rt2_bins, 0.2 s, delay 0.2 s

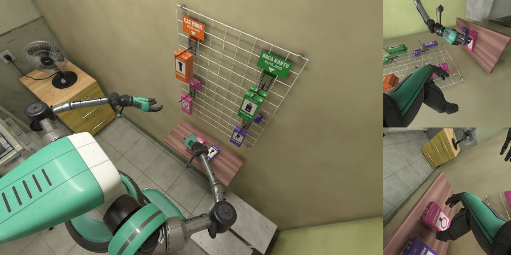R 505 -11 64, 42 1 -91, -3 100 0, 76, tips 15 1 125, 24 92 126, 7 92 126, -10 40 66, -22 39 60. L 488 270 265, 87 3 -50, -4 100 -1, 76, tips 15 -1 125, 23 -92 126, 6 -92 126, -10 -40 66, -21 -39 59. Base. Camera 101 -342 1131, 40 34 -85, 66 -75 1

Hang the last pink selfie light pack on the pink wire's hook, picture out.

0 134 129 115 128 128 128 52 128 128 128 128 128 128 128 128 128 128 128 128 128 128 128 128 128 128 128 128 128 53 128 128 128 128 128 128 128 128 128 128 128 128 128 128 128 128 128 128
